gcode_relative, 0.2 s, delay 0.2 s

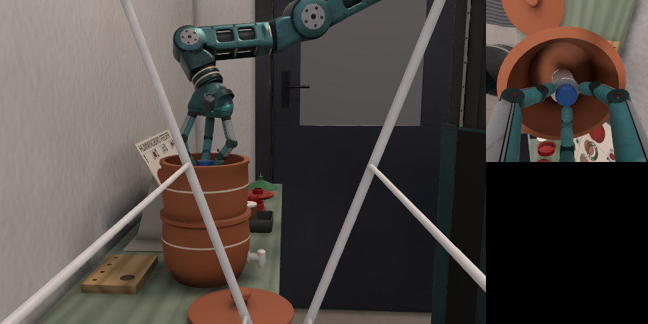R 620 2 250, 13 0 -99, 68 -73 9, 41, tips 0 -29 152, 25 14 153, -25 14 153. Base. Camera 857 1001 418, -30 -94 -17, -95 31 -1

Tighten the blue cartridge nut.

G91 G1 X-0.2 Y0.2 Z0.4 A-4.6 B0.4 C24.0 S41.2
